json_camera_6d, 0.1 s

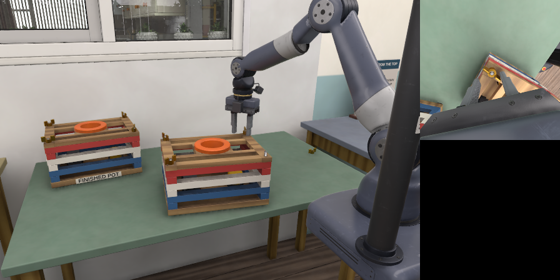R 112 -33 1151, 0 94 35, 85 18 -50, 46. Base. Camera 549, 0 -94 -34
{"arm": {"position": [0.112, -0.033, 1.151], "rotation": [0.529, -0.293, 0.796, 0.849, 0.185, -0.496], "gripper": 0.046}, "base": [0.000, 0.000, 0.000]}

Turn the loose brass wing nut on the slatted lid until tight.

{"arm": {"position": [0.087, -0.033, 1.152], "rotation": [0.438, -0.311, 0.844, 0.899, 0.152, -0.410], "gripper": 0.046}, "base": [0.000, 0.000, 0.000]}
